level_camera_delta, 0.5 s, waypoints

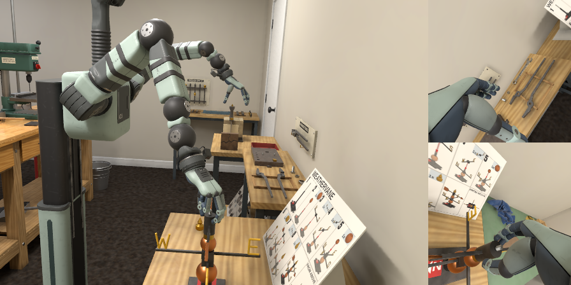R 8 359 758, 1 100 0, 68 -1 -73, 35, tips 13 16 104, 19 64 105, 6 63 105, -8 36 50. L 107 168 1537, -1 100 0, -98 -1 21, 81, tips 13 10 103, 18 -89 104, 3 -89 105, -11 -90 102. Base. Camera 582, 1 23 97, 100 -5 0

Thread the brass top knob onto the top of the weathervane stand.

R499447504500490500511t500493500i501506500m500508500r500498506 L500500500499500500500 B500500500
